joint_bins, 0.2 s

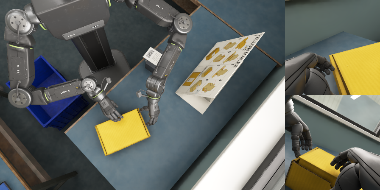R joints 52 35 -82 119 -3 -69 96, 503 -6 104, 36 33 -87, 93 -2 37, 60, tips 13 3 105, 18 75 106, 3 76 105, -11 76 102, -22 76 91. L joints 63 45 -80 98 48 -42 78, 579 100 89, 0 -53 -85, -100 -6 4, 58, tips 13 -4 105, 18 -75 105, 3 -74 105, -11 -75 102, -23 -77 91. Torso joints 726. Base. Camera 704 27 1045, -24 11 -96, 41 91 1

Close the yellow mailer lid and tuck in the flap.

126 128 127 126 125 130 129 190 128 128 128 128 128 128 128 128 128 128 128 128 128 128 128 128 128 128 128 128 128 128 183 128 128 128 128 128 128 128 128 128 128 128 128 128 128 128 128 128 128 128
